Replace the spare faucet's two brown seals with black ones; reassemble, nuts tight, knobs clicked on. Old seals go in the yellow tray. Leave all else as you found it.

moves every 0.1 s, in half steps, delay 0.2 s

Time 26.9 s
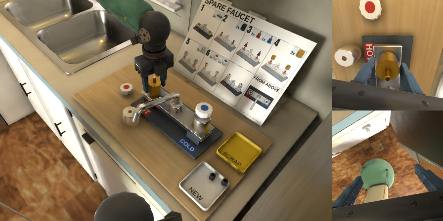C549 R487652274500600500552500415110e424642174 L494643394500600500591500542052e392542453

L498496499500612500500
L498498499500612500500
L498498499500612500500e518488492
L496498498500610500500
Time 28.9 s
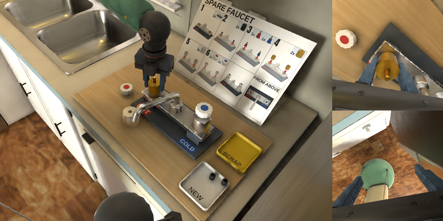C549 R487652274500600500552500415110e423642174 L494643394500600501597500477042e393539452

L498498499501388498500e499520497
L498498499501386498500
L498498499501388498500
L498498499501388498500
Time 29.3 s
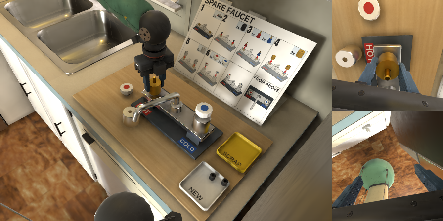C549 R487652274500600500552500415110e424642174 L494643394500600500582500558042e392543453

L498498499501388498500e500522496
L498498499501390498500
L498498499500388500500
L498498499500390500500e502520494
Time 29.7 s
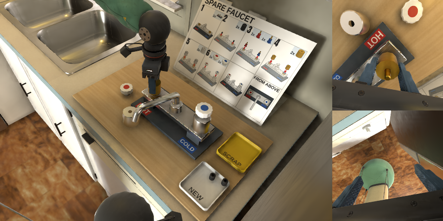C549 R487652274500600500552500415110e424642174 L494643394500600500500500600042e389548453

L498498499500388500500
L498498499500388500500
L498498499500388500500
L497498501500388500500
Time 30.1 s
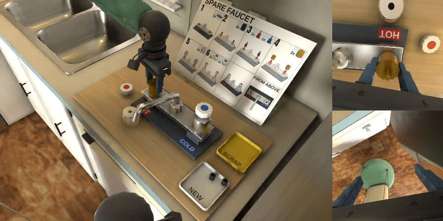C549 R487652274500600500552500415110e424642174 L494643394500600500433500574042e388551453

L497498501500390500510e501524492
L497498501500422500500
L498498499500468500500
hold
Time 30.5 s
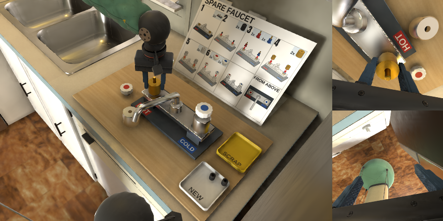C549 R487652274500600500552500415110e424642174 L494643394500600500400500499042e386556452

L498496499
hold
hold
L498496499500546500500
L498496499500594500500
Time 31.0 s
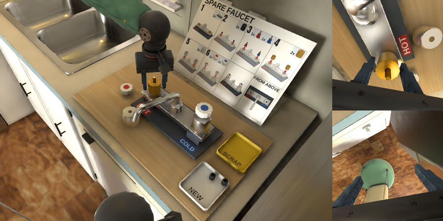C549 R487652274500600500552500415110e424642174 L494643394500600500401500485052e386557452

L498496499500612500500e518478499
L496498498500612500500
L498496499500610500500
L498498499500610500500e516482498
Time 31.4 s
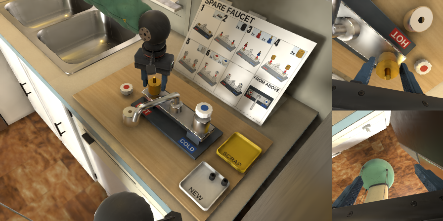C549 R486652274500600500552500415110e424642174 L494643394500600500408500540052e387554452

L499496497500610500500
L498496499500610500500
L498498499500610500500e517482496
L498498499500610500500
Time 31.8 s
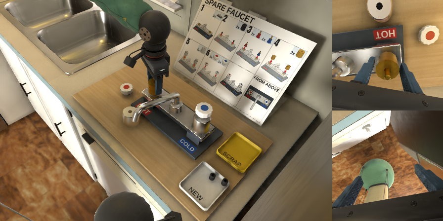C549 R487652274500600500552500415110e424642174 L494643394500600500479500598052e389548453

L496496498500610500500
L498496499500612500500
L498496499500612500500e517486494
L498498499500610500500
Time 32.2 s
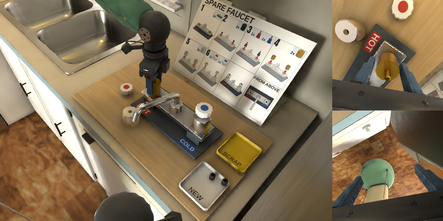C549 R487652274500600500552500415110e424642174 L494643394500600500550500587052e391545453

L498496499500612500500
L496498498500612500500e517484494
L499496497500610500500
L498496499500610500500
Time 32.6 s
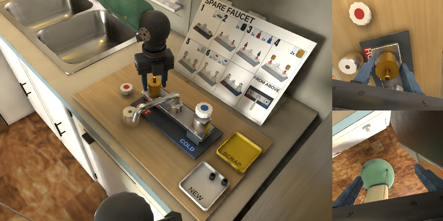C549 R487652274500600500552500415110e424642174 L494643394500600500598500520052e392541453

L498496499500612500500
L497498501500612500500e516490493
L496498498502610501500
L498496499502612501500
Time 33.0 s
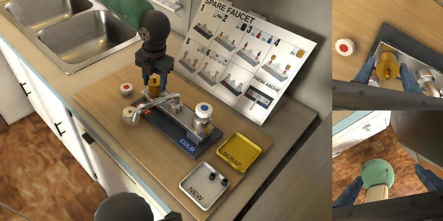C549 R487652274500600500552500415110e424642174 L495643394500600500574500432052e394536452

L498498499500606500479
L498498499500568500500
hold
L498496499500504500500
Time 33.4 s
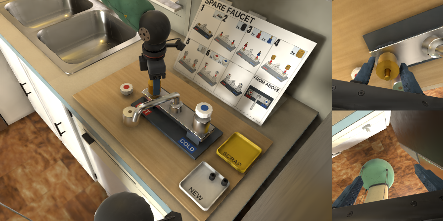C549 R487652274500600500552500415110e423642174 L494643394500600500511500401052e395534452

L498496499500494500500
L498496499500458500500e509506495
L498496499500414500500
L498496499500392500500
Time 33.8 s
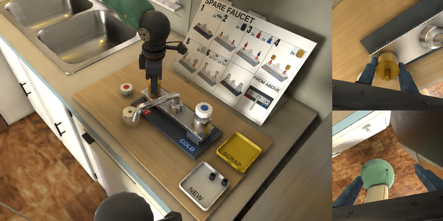C549 R487652274500600500552500415110e423642174 L494643394500600500501500400043e395534452

L498496499500388500500e501516498
L498496499500390500500
L498496499500390500500
L498496499501388498500
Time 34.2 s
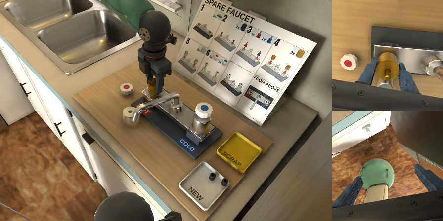C549 R486652274500600500552500415110e424642174 L494643394500600500568500426043e395536452

L498496499501388498500e499518497
L498496499501388498500
L498496499499388497500
L498496499499390497500e499520497
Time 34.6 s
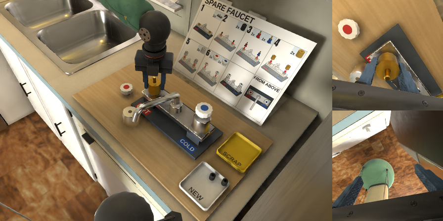C549 R487652274500600500552500415110e423642174 L494643394500600501599500512043e393541453

L498496499501388498500
L498496499501390498500
L498496499501390498500
L498496499501390498500e502520494
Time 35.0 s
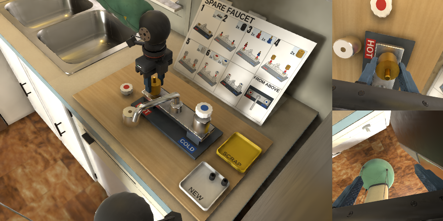C549 R487652274500600500552500415110e424642174 L494643394500600500557500582043e391545453

L498496499500390500500
L498496499500390500500
L498496499500388500500
L498496499500386500500e502520494
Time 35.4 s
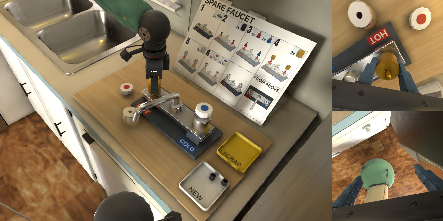C549 R486652274500600500552500415110e423642174 L494643394500600500478500598043e389549453

L498496499500386500500
L498496499500388500500
L498496499500388500500
L498496499500392500510e500522494
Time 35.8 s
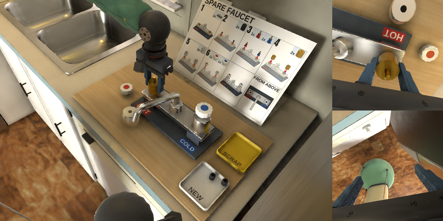C549 R487652274500600500552500415110e424642174 L494643394500600500418500557043e388552452

L498496499500428500500
L498496499500474500500
L498496499500494500500
L498498499500502500500
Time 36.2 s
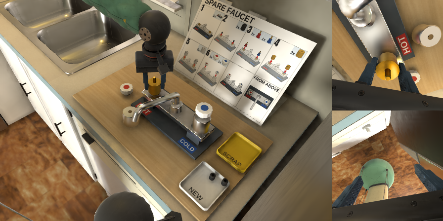C549 R487652274500600500552500415110e424642174 L494643394500600500401500488044e386556452

L498498499500538500500
L496498498500582500500
L496498498500608500500
L498498499500612500500e518476499
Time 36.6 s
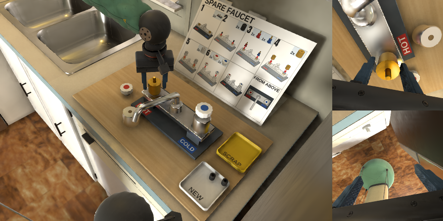C549 R487652274500600500552500415110e424642174 L495643394500600500400500505053e387555452

L500494500501612498500
L498496499500610500500
L496498498500610500500
L496496498500610500500e517484496
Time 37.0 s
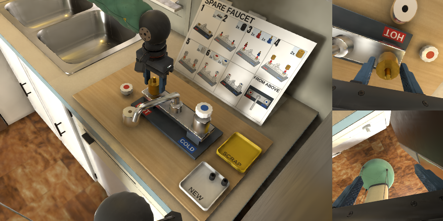C549 R487652274500600500552500415110e424642174 L495643394500600500430500571053e388551453

L498496499500612500500
L498496499500612500500
L496498498500610500500e517482496
L498498499500612500500
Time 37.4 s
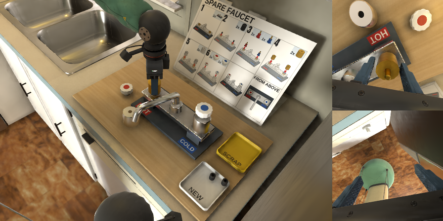C549 R487652274500600500552500415110e424642174 L495643394500600500517500599053e390546453

L500496500500610500500
L498498499500610500500
L498496499500612500500e517484494
L496496498500610500500
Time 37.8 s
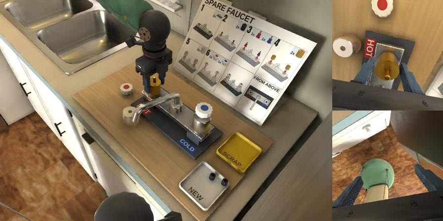C549 R487652274500600500552500415110e424642174 L494643394500600500578500562053e391543453

L498496499500610500500
L496498498502612501500
L498496499500612500500e517484494
L498496499500612500500
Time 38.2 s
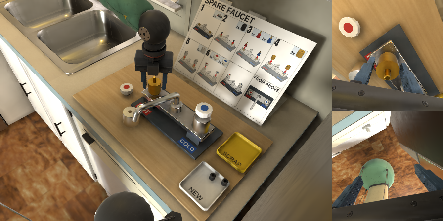C549 R487652274500600500552500415110e424642174 L494643394500600500599500483053e393539453

L498496499500610500500
L498496499500610500500
L497498501502610501479
L496498498502578501500e516494492
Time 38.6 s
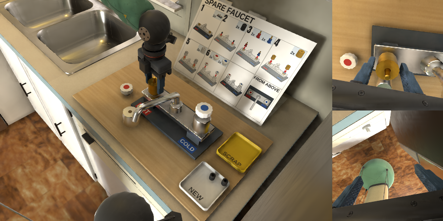C549 R487652274500600500552500415110e424643174 L495643394500600500553500415053e395535452

L498498499500534500500
hold
hold
hold
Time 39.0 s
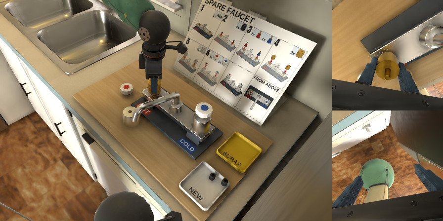C549 R487652274500600500552500415110e423642174 L494643394500600500498500400042e396533452

L498496499500452500500
L498496499500404500500
L498496499500390500500e503516497
L498496499500390500500
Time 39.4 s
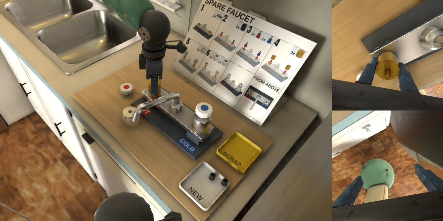C549 R487652274500600500552500415110e423642174 L494643394500600500513500401042e395534452

L498496499501388498500
L498496499501388498500e499520497
L498496499500386500500
L498494499500388500500
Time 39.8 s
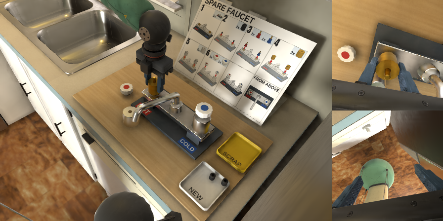C549 R487652274500600500552500415110e424642174 L494643394500600500582500442042e394537452

L498494499501390498500e502520496
L498494499501388498500
L498494499501390498500e499518497
L498494499501392498500
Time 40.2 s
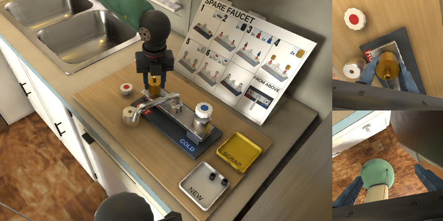C549 R487652274500600500552500415110e423642174 L494643394500600500597500524042e392541453

L498494499501390498500
L498494499501388498500e499518497
L498492499501386498500
L498492499501390498500
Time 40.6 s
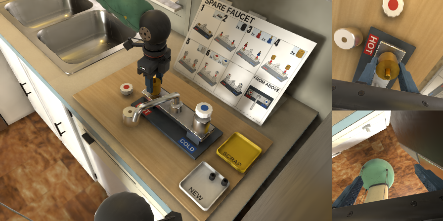C549 R487652274500600500552500415110e423642174 L494643394499600500548500588042e391545453

L498492499501390498500
L498492499501390498500e500518496
L498492499501390498500e502518494
L498492499501390498500e500520496
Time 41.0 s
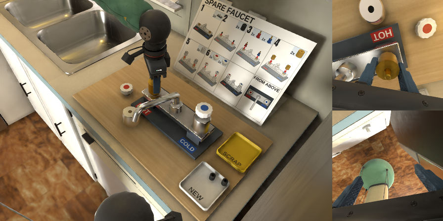C549 R487652274500600500552500415110e424642174 L494643394500600500465500594042e389549453

L498492499501386498500
L498492499500386500500
L498490499500394500500
L498490499500430500500
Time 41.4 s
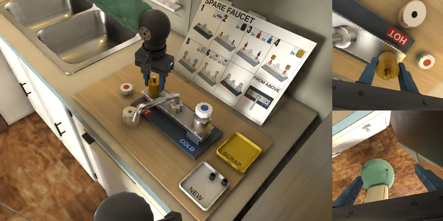C549 R487652274500600500552500415110e424642174 L494643394500600500404500527042e387555452

L496496498500474500500
hold
hold
L498492499500546500500e513484499
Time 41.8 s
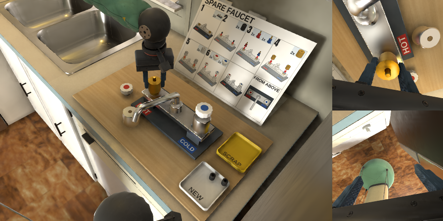C549 R486652274500600500552500415110e424642174 L494642394500600500401500485042e386557452

L498482499500590500500e514472502
L498458499500606500500e514462503
L497438497500606500500e510454506
L498424499500608500500
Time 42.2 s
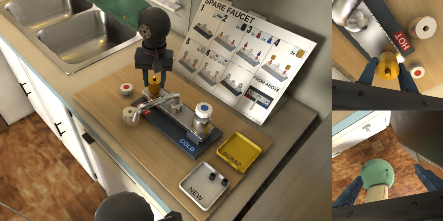C549 R487652274500600500552500415110e424642174 L494640394500600500404500529042e387551453

L496426498500608500500
L493442506500606500500
L490466515500606500500e498470506
L479498535500602500500
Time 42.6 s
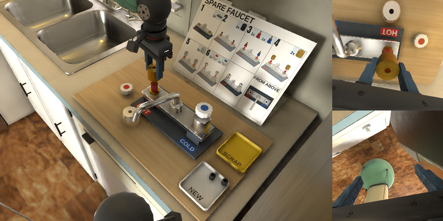C549 R486652274500600500552500415110e424642174 L494626394500600500447500585042e387542455

L468522552500600500500
L462544562500596500500
L460558566500592500500e466514510
L461570564500594500500e471514508
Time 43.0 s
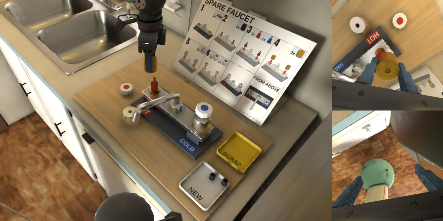C549 R487652274500600500552500415110e424642174 L489626403500600500530500595042e379539459

L467570554500596500500e481518503
L475568541503598499500e492522499
L484568524503604499500e507522494
L492566510500608500500e519522490
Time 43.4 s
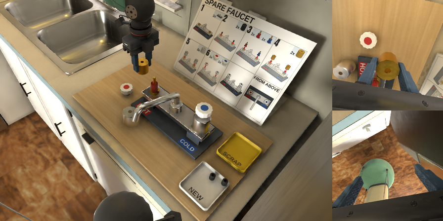C549 R486652274500600500552500415110e424642174 L483640415500600499581500559042e373541460

L497556501500608500500e526518489
L498542499500610500500e528510490
L499528497500608500500
L499516497500590500500
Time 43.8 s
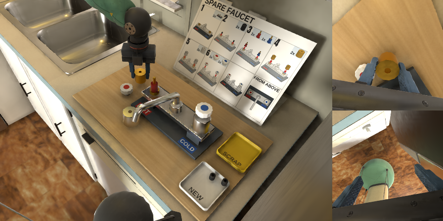C549 R486652274500600500552500415110e424642174 L481655419500600500599500484042e374544459

L498506499502550501500
L498500499503514499518
hold
L497498497500500500500
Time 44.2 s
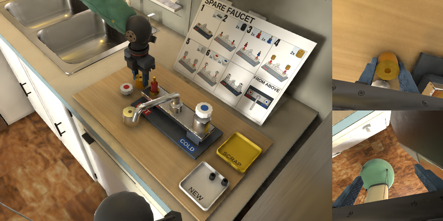C549 R486652274500600500552500415110e424642174 L481660419500600500571500429042e377544459

hold
hold
hold
L498496499
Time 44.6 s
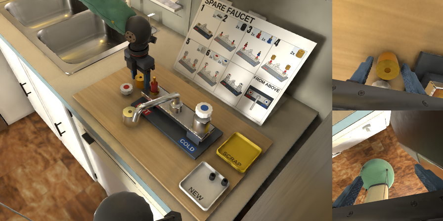C549 R486652274500600500552500415110e424642174 L481660419500600500570500429060e377544459

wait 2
L499488497
L499476497
L498452499
L499428497
L501410492e497456507
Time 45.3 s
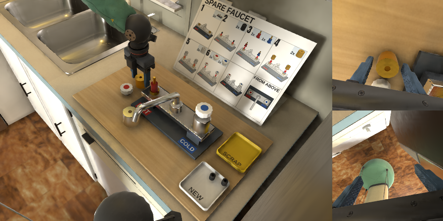C549 R486652274500600500552500415110e424642174 L481658419500600500570500429060e376543459

L505404487500500500480
L519406464
L531410439
L540432423499500502500
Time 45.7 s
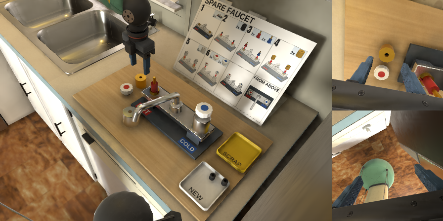C549 R486652274500600500552500415110e424643174 L481641418501600500570500429060e373534461

L547452416
L539486425e572502471
L532512437e563514472
L517536464e543526479
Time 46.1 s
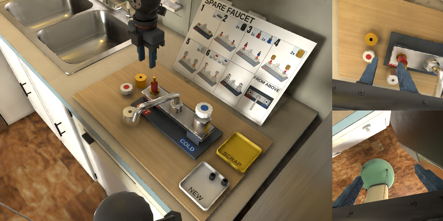C549 R486652274500600500552500415110e424643174 L489626403500600500570500429040e383529458

L504550484e528534483
L498540499e515526491
L496522500
L496508498
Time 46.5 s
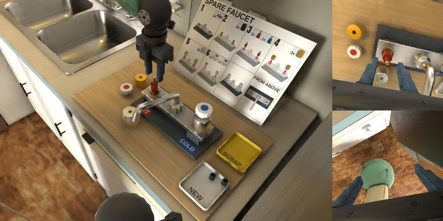C549 R487652274500600500552500415110e424642174 L494634394500600500570500429040e392534454

hold
hold
hold
L498506499
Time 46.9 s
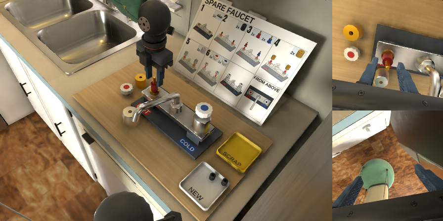C549 R486652274500600500552500415110e424642174 L494636394500600500570500429040e393534453

L498516499
L496524498
L498524499
L497520501
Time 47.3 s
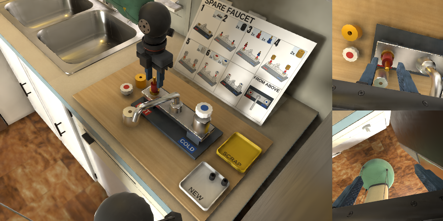C549 R487652274500600500552500415110e424642174 L494639394500600500570500429040e393536453

L497510501
L496504498
hold
hold
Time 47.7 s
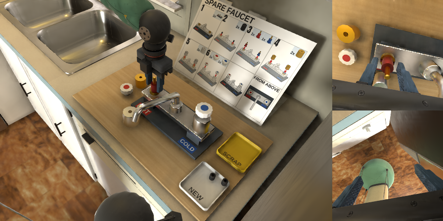C549 R487652274500600500552500415110e424642174 L494643394500600500570500429040e393538453

L498496499500500500472
hold
hold
hold
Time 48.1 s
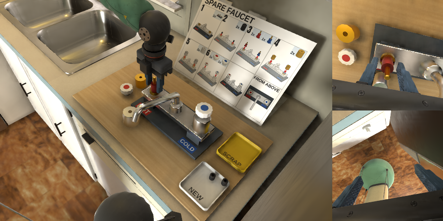C549 R487652274500600500552500415110e424642174 L494643394500600500570500429040e393538453

hold
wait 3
L498488499
L498476499
L498456499
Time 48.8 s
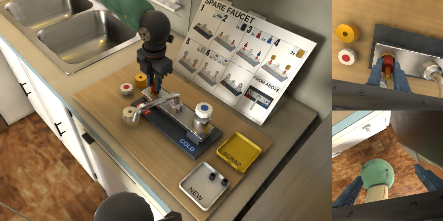C549 R487652274500600500552500415110e424642174 L494642394500600500570500429022e393538453

L496446500
L485456500
L468476500
L441492502
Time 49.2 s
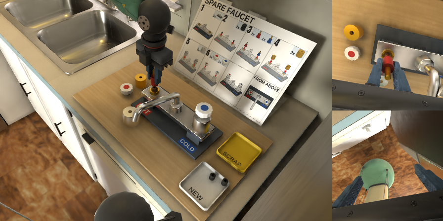C549 R487652274500600500552500415110e424642174 L494634394500600500570500429022e392534454

L416506500e448498522
L402530501
L400552502
L411570501
